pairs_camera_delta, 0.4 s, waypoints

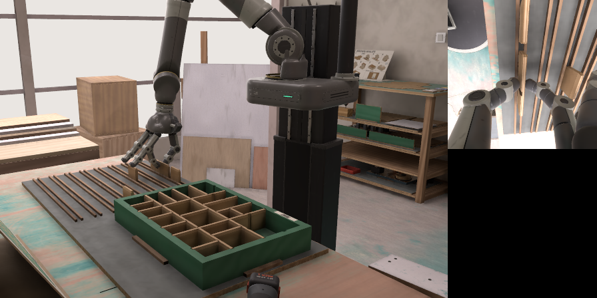R -218 45 1611, -9 98 19, -81 4 -59, 7, tips 0 -16 176, 30 119 162, 0 14 178, -30 121 160. Base. Camera 502, 0 -97 -25

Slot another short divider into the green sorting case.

position x=+0 y=+0 z=+0 rotation rx=+0.0 ry=+0.0 rz=+0.1 grip=-7 thumb thumb_x=+0 thumb_y=+23 thumb_z=-12 index index_x=+0 index_y=-2 index_z=+1 middle middle_x=+0 middle_y=-35 middle_z=-21 ring ring_x=+0 ring_y=-4 ring_z=+3 | base forward=+0 left=+0 turn_left=-0.1
